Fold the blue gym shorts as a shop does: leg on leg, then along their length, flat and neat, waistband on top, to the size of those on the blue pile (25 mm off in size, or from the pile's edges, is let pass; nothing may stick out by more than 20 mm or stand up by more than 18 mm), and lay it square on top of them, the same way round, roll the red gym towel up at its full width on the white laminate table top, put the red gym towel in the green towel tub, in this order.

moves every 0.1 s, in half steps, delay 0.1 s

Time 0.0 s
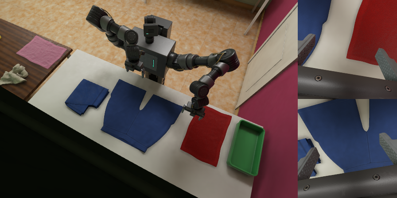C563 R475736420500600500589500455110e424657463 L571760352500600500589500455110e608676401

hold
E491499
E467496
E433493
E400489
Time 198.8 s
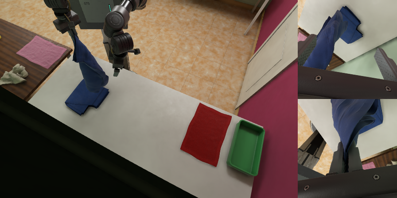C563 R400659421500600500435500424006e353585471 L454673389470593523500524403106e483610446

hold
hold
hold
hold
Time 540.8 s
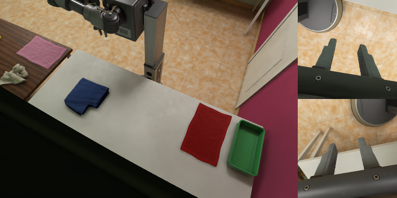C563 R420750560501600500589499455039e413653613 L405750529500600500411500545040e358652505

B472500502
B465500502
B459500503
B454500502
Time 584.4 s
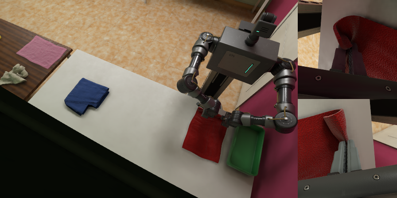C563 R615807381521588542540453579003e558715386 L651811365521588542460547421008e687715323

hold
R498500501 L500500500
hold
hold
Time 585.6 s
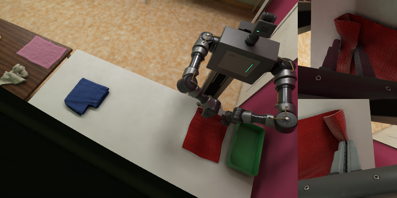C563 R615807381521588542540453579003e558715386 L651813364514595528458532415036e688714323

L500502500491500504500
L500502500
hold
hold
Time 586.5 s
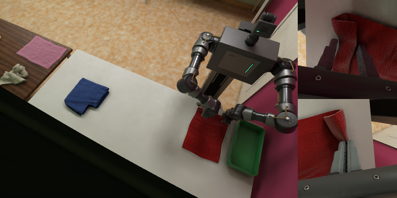C563 R615807381521588542540453579003e558715386 L651813364506599512456514411036e686712323

L503496505468500516500
L503498505468500516496
L503500505469500513500
L503500505471500513494e423506534
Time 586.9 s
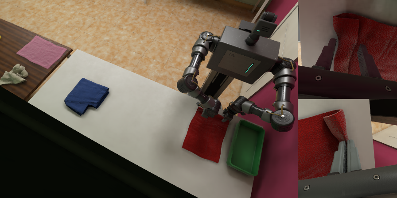C563 R615807381521588542540453579003e558715386 L651813365494599489456488411040e677713326

L501500506471500514500
L501500506473500513492e393498563
L500506504480500510500
L501510502489500505500
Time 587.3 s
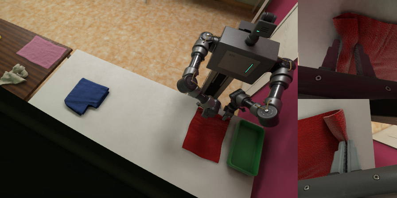C563 R615807381521588542540453579003e558715386 L652813366485595471458467416026e659713337

L502512499
L501508497500500500495
R502500499 L501506497
L500504500500500500494
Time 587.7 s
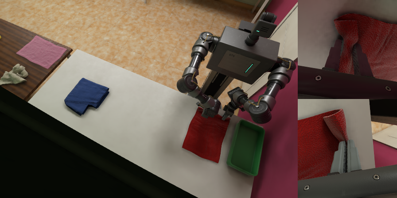C563 R615807381521588542540453579003e558715386 L652815366484593468458464416022e658716338

L498504501
L497504499499500498494
L498502496
L499502498500500500495
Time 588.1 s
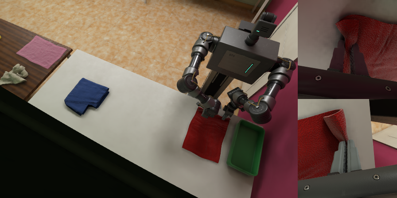C563 R615807381521588542540453579003e558715386 L652815366484593468458464417012e658716338

L499502498502500499500
L500500500504500498495
L499500498505500497495
L502500499505500497495
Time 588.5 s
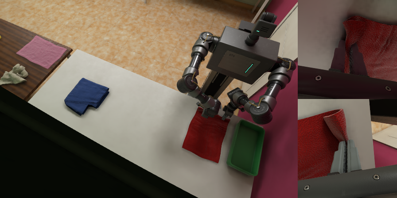C563 R615807381521588542540453579003e558715386 L651815365485594469458466416010e660715336

hold
L500500500504500498500
L500500500504500498500
hold
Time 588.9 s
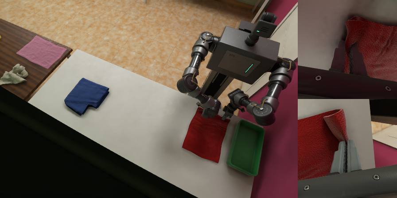C563 R615807381521588542540453579003e558715386 L651815365486595472457469415009e663715334

hold
L500500500
hold
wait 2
L502496499514500493500
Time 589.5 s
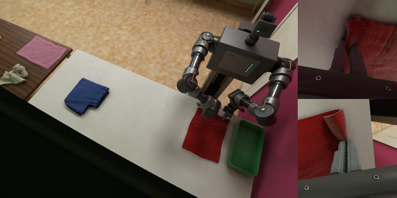C563 R615807381521588542540453579003e558715386 L651815365486595472457469415009e663715334

L502492499527500487500
L499488498534500483500
L500486500536500482500
R500500500502500499500 L497486499537500484500
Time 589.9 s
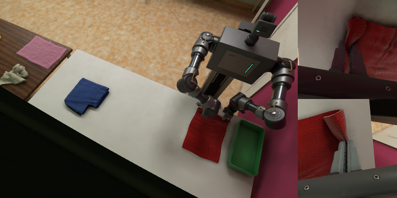C563 R615807381521588542540453579003e558715386 L652814365494599486456485412009e675712327

L496488497537500484500e549484482
R497498499504500498500 L498488496536500482500
R498498496504500498500 L497488495536500482500
R498500496504500498500 L497488495536500482500
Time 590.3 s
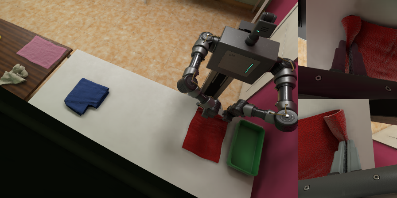C563 R615807381522587544539451578003e558715386 L651811364508599515456517412008e686708323

R499500498504500498500 L497490495536500482500
R496500493511500495500 L496494493536500482500
R493504486518500491500 L495498489538500481500
R491506482521500489500 L494502487538500481500
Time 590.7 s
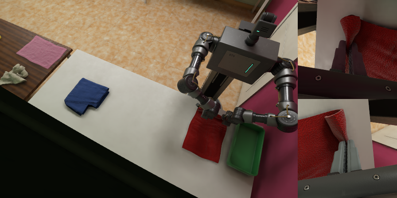C563 R614807380524584548538446575003e561716385 L650809363520590539459543419008e685711323

R492506484521500489500 L493504486536500482500
R493508486520500490500 L495504489529500486500
R495512489520500490500 L496506493525500487500
R495514494519500493500 L496508493523500488500
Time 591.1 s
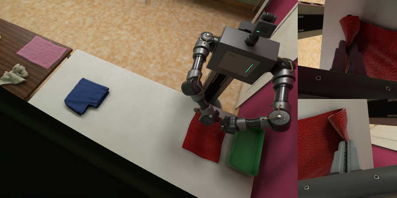C563 R612809377530574560533433566003e570720382 L649810360529576558466565432008e677716327

R496512493516500492500 L496508493520500490500
R498508492 L497504495513500494500
hold
L501500502
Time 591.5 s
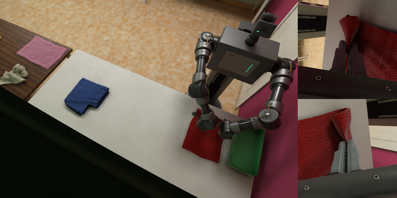C563 R612811375534567566530426560003e578723380 L648811359533567566470574440008e671719330

hold
hold
hold
R496502497502500499500 L498504496502500499500
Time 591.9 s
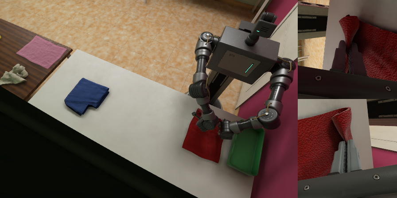C563 R612811375533567566530426560003e578723380 L648811359533567566470574440008e670719330

R496506496504500498500 L496506493
R496508493 L496508491502500499500
R496508493502500499510 L496506491502500499510
R498504496500500500506
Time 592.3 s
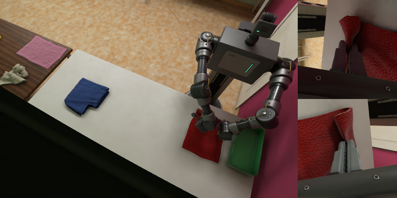C563 R611812374534566567530425559003e582724379 L648812357533566567470575441008e668720332

R501500502500500500510 L500498500499500498508
R502496504498500501500 L501496502
R501496502498500501516 L501496502498500501506
R501496502 L501496502
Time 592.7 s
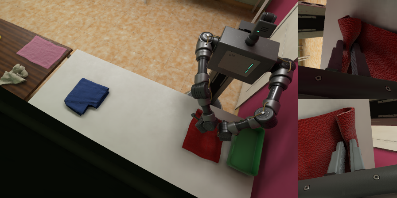C563 R611812374534566567530425559022e581724380 L647812357534566567471575441016e668720332

R501498502498500501500 L500496500498500501509
R498498496495500503500 L497496495495500503500
R496498491493500504500 L495496489493500504500
R494498487491500504500 L494494487491500504500
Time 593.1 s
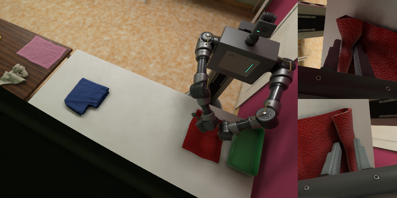C563 R611811374533568566530426560024e579723380 L647811357533568566470574439025e669719331

R495498489493500504500 L494496487491500504500
R496498493495500503500 L496498491
hold
hold
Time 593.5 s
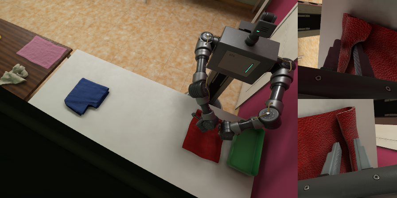C563 R610811372531572562532430564024e577722380 L646811354531572562468569436025e670717330

hold
hold
R496492502487500506506 L503492496486500507505
R492482502473500513514 L503484492473500513513e554460469
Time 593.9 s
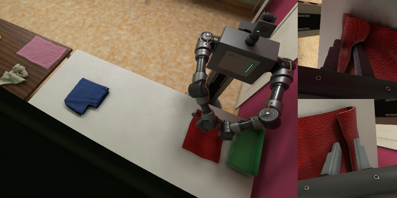C563 R610811372531572562532431565024e577722380 L646811354531572562468569435025e670717330

R494480505464500518500 L504482496464500518500
R499486512464500518516 L507488505464500518520
R500492513464500518500 L512492510464500518500
R502492513464500518508e460472518 L511494508466500517508
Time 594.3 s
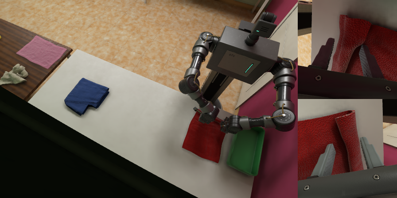C563 R609808374519590539541456580047e559715386 L648808355520590539460544420047e685708323

R503494514466500517500 L511494508466500517500
R501494515466500517507 L509494509464500518507
R498498514466500517500 L510498511464500518500
R499502512464500518506 L508500507466500517506
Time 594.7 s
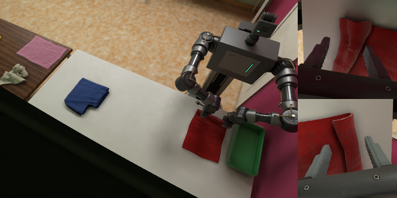C563 R609807376509598519544479587062e555711388 L649807356510598518456521412062e689705322

R499504512464500518500 L510504506466500517500
R501506511466498517500 L509506504466500517500e475498508
R499512507473498513500 L504512504471500514500e467506510
R501518502479500511500 L501518502479500511500e467514510
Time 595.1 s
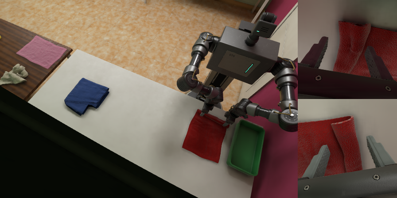C563 R609808379496600493544508589068e559711386 L651808357496600492456492411068e686705323

R499522498482500509500 L500524500482500509500
R499526498482500509503 L499524498484500508503
R499522498486500507500 L498520496486500507500
R498518496489500505500 L497518495489500505500
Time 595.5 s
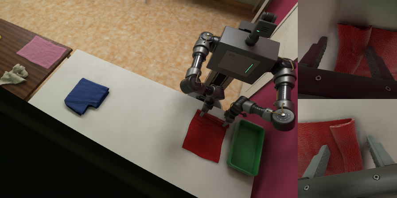C563 R609813378491598481544521587071e564715383 L651813357490598481457479412071e680710325

R498510496 L498512496
R499504498 L499504498498500501500
hold
R500500500 L500500500
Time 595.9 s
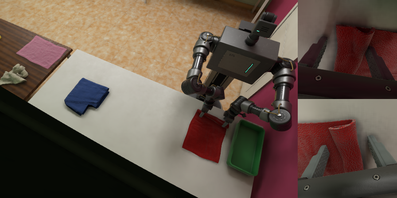C563 R609814377489597479544524587071e565716383 L651814357489597479457476413071e679711325

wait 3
R497500495498500501500 L497500495498500501500
R495498489496500502500 L495498489496500502500
R492498484495500503500e504492498 L492498484495500503500
R492498484495500503500e504492498 L492498484495500503500
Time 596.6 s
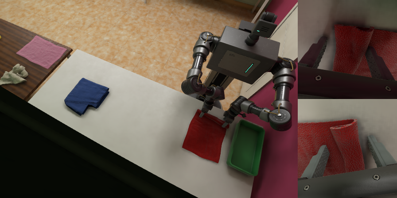C563 R608814376489597477544525586071e565715383 L650814355488597477457474414071e679711325

R493496486495500503500e504492498 L493496486495500503500
R494494487 L494494487
R496490491496500502500 L496490491
R495488494498500501500 L497488495498500501500
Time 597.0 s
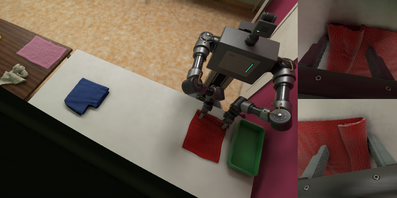C563 R607813373487596475543528586071e565714383 L649813352487596474457471414071e679710325

R497488495 L497488495
R497488495 L497488495
R496490493 L496488493
R496490491502500499500 L496490491502500499500
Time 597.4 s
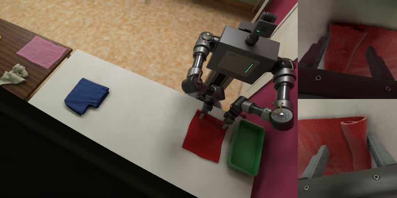C563 R606811372487596474543529585071e565711383 L648811351487596474457471414071e680708325

R496488491 L495490489
R495488489504500498500 L495490489504500498500
R493490486504500498500 L493490486504500498500
R491490482504500498500 L491490482504500498500
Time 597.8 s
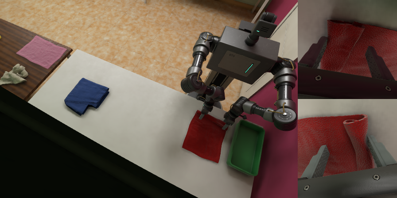C563 R605808370488596476543527586071e562709384 L647808349488596476457473414071e683705324

R494494487 L492492488
R497496495
L500500500
hold
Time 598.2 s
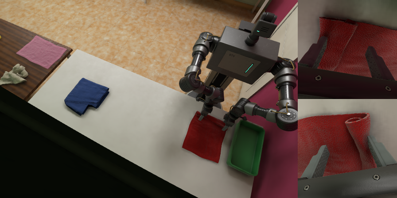C563 R604807368488597477543526586071e561708385 L646807347488597477457474414071e684704324

hold
hold
L510500520509500496500
L518500536518500491503
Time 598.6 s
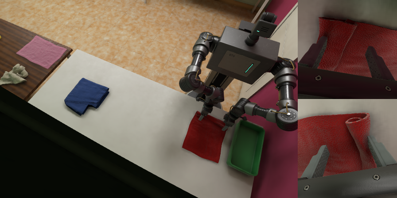C563 R604807368488597477543526586071e561708385 L646807348489597479457476413071e684704324

R500500500 L518512536523500488500
L513524525521500489500
L506528513514500493500
L502526504507500496500
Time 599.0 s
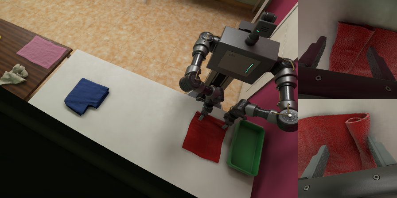C563 R604807368488597477543526586071e561708385 L649811354496600492455491411074e687708323

L500524500e500518500
L499522498502500499493e497512499
L500514500
L500506500502500499486
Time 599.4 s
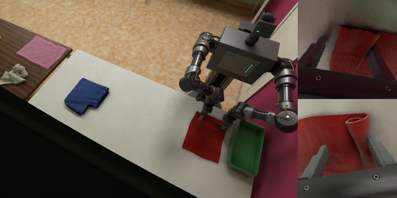C563 R604807368488597477543526586071e561709385 L649815353497600494455493411074e687710323

L500502500502500499500
L500502500502500499492
L500502500502500499500
L500502500502500499492
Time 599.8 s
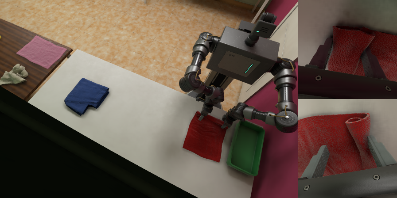C563 R604807368488597477543526586071e561709385 L649816353498600495455494411052e687711323

L501500502
L502500504502500499495
hold
L501500502502500499497
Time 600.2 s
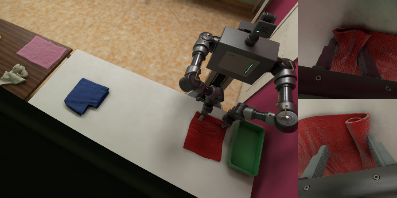C563 R604807368488597477543526586071e561709385 L649816354498600496455496411040e687711323

L501498502509500496500
L501496502518500491500
L500496500521500489500
L500496500521500489497
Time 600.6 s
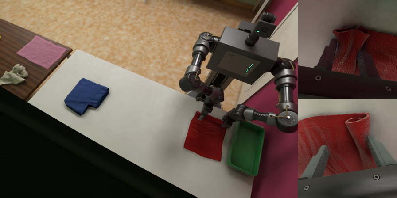C563 R604807368488597477543526586071e561709385 L649815354503600506455507411037e689711322

L500496500521500489500
L500496500523500488500
L499496498529500486500
L499494498532500484497
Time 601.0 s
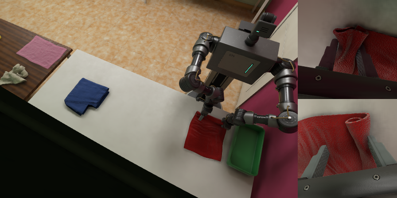C563 R604807368488597477543526586071e561709385 L649814354512597523456525414034e689711322

L498494496536500482500
L498494496536500482500
L498496496530500485500
L498496496525500487500
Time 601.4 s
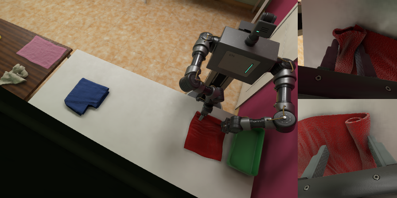C563 R604807368488597477543526586071e561709385 L649813353522587545461550423031e684714324

L498496496521500489500e463504516
L498498496520500490500
hold
L500500500
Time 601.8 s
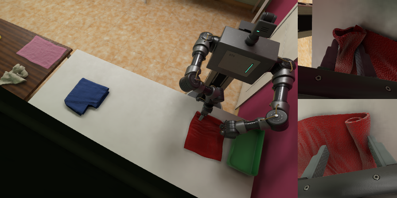C563 R604807368488597477543526586071e561708385 L649812352527579555464562430030e678715326

hold
hold
hold
R496502493509500496500 L495498489487500504507
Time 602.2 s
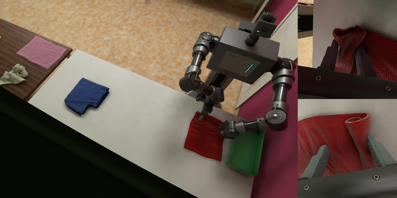C563 R604807368488597477543526586071e561709385 L649812352527579555464562430031e677715327

R494502487518500491500 L488496477476500510513
R493502486518500491500 L487494473473500513500
R493502486516500492500 L488496477477500512516
R494502487514500493500 L489496479479500511500
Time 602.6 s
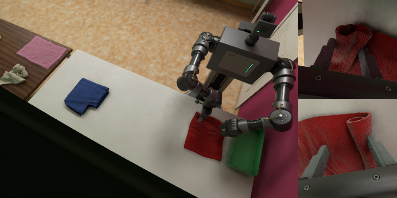C563 R603808366493599487544515588071e557709386 L647811348522587543461548422050e680712325

R493502486513500494500 L488496477480500510505
R493506486513500494500 L488500477482500509500
R493508486513500494500 L488500477482500509505
R493508486513500494500 L488500477482500509500
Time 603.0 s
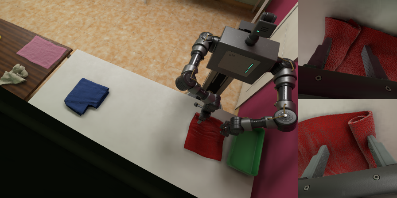C563 R601809363498600496545504589071e555710387 L644811344516594531458535416060e683709324

R493508486513500494497 L488500477482500509503
R493508486513500494500 L489504479484500508500
R493510486513500494497 L490506480486500507503
R494512487513500494500 L490506480486500507500
